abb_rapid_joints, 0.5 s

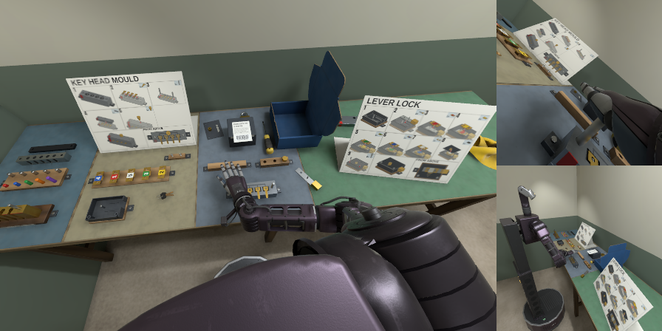R joints 13 34 -68 106 -42 -63 89, 428 -79 38, 47 0 -88, 88 0 47, 25, tips 47 87 63, 22 120 81, 4 129 86, -14 119 85, -34 104 71. Torso joints 793. Base. Head -21 58. Camera 115 -27 678, 50 -19 -85, -36 -93 0
MoveAbsJ [13.2,34.3,-67.7,106.3,-42.1,-63.1,89.1], vmax, fine, tool0;
g_MoveTo 25.0;
Set_thumb [46.5,87.2,62.6];
Set_index [22.5,120.5,81.3];
Set_middle [3.9,129.2,85.7];
Set_ring [-14.3,119.0,85.3];
Set_little [-33.6,103.7,71.3];
Set_torso [792.9];
Set_base [0.0,0.0,0.0];
Set_head [-21.4,57.9];

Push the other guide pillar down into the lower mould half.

MoveAbsJ [12.3,32.2,-67.6,99.0,-45.6,-58.9,93.6], vmax, fine, tool0;
g_MoveTo 25.1;
Set_thumb [47.0,87.5,63.3];
Set_index [22.4,120.6,81.2];
Set_middle [4.1,128.4,86.5];
Set_ring [-14.5,121.2,82.1];
Set_little [-33.4,104.2,70.8];
Set_head [-21.3,57.7];
